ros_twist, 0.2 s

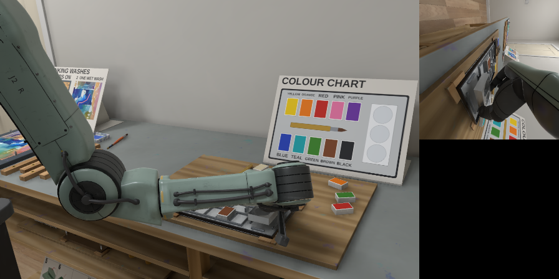R 418 -392 874, 75 -26 -61, 34 94 2, 30, tips 20 22 149, 20 88 150, 8 54 76, -14 52 68. Camera -428 -471 1348, 91 23 -33, 21 -97 -8

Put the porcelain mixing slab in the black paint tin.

twist: {linear: {x: 0.006, y: 0.003, z: -0.048}, angular: {x: 0.00, y: 0.00, z: 0.00}}
gripper: {position: 0.015}
thumb: {thumb_x: 0.000, thumb_y: 0.000, thumb_z: 0.000}
index: {index_x: 0.000, index_y: 0.000, index_z: 0.000}
middle: {middle_x: 0.000, middle_y: 0.000, middle_z: 0.000}
ring: {ring_x: 0.000, ring_y: 0.000, ring_z: 0.000}
